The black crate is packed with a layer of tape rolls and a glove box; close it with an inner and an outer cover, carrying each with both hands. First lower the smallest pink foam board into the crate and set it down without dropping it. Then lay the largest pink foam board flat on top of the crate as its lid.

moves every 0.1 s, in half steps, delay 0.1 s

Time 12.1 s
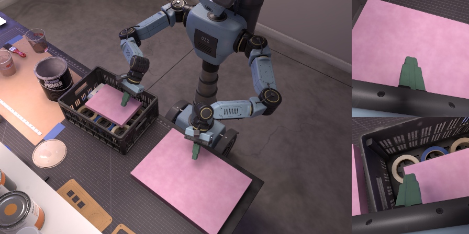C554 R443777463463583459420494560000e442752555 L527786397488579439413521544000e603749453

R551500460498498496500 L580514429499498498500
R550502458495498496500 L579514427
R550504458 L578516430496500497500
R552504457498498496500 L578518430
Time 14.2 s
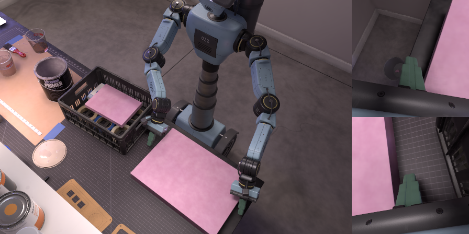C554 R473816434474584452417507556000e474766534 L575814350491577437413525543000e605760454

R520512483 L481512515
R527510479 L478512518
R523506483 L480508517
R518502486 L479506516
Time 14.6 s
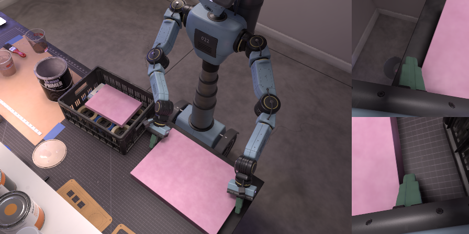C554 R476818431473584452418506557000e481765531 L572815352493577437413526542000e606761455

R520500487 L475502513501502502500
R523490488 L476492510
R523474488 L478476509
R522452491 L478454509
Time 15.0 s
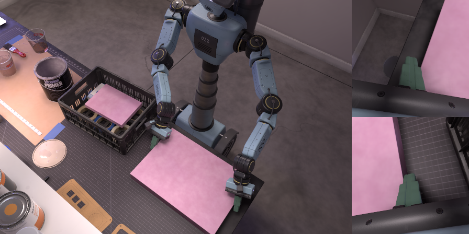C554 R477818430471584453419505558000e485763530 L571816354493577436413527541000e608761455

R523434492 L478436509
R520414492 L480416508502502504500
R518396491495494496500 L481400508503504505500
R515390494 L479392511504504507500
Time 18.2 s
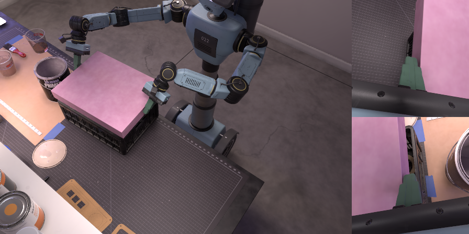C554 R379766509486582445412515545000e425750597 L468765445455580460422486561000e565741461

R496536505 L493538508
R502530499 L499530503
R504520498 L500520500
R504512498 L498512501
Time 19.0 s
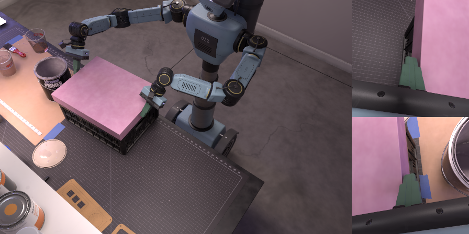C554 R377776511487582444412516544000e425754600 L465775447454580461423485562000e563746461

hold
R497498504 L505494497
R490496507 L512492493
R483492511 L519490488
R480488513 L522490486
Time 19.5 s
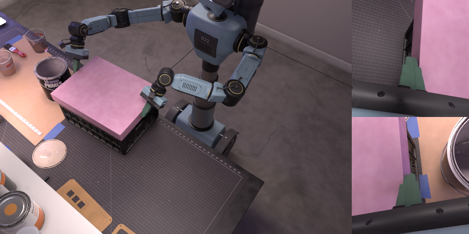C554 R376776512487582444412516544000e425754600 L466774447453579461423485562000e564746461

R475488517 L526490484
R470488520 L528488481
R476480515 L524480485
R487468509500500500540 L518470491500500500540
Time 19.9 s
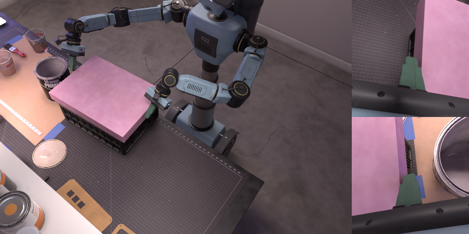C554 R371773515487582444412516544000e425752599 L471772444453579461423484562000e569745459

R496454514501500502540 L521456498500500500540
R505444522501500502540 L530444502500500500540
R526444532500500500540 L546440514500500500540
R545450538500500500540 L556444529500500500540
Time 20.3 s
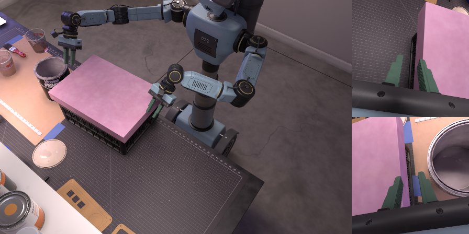C554 R369764518487582444412515544036e425747599 L476763443453579461423484562035e573741457

R554454542500500500540 L562448535499500498540
R555456541500500500540 L562452535499500498540
R553460536499500498530 L557456531502500499532e537472494
R546464532 L551462528
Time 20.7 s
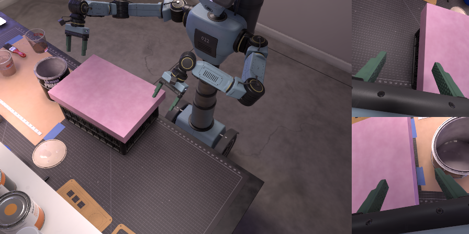C554 R380753527486582444412515544094e425746610 L489751450453579461423485562093e582736455

R536470526 L540470524
R528478519 L530478518
R515490510 L515488508
L504496503
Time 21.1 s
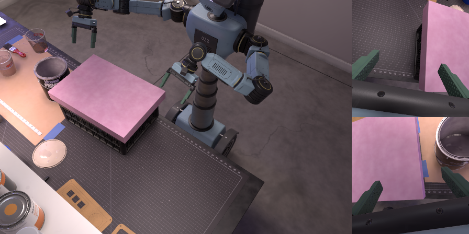C554 R388747532486582444412516544110e425745617 L497744454453579462423484562110e588732454

R500500500502500499500
R500500500
hold
hold
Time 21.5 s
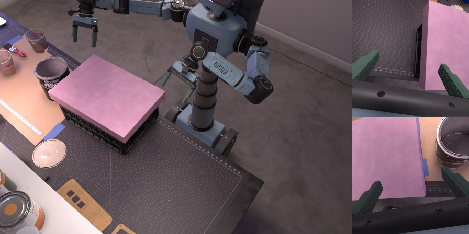C554 R389746533487582445412516544110e425744617 L498743455453580462423484562110e588732454

hold
hold
hold
hold
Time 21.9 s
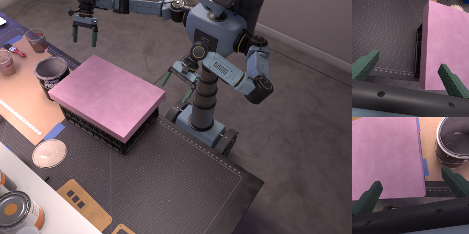C554 R389746533487582445412516544110e425744617 L498743455453580462423484562110e588732454

hold
hold
hold
hold
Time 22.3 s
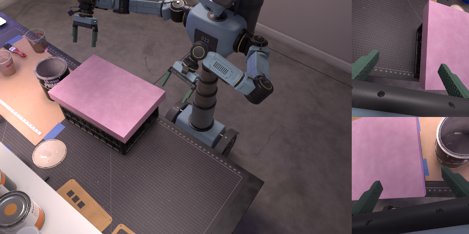C554 R389746533487582445412516544110e425744617 L498743455453580462423484562110e588732454

done
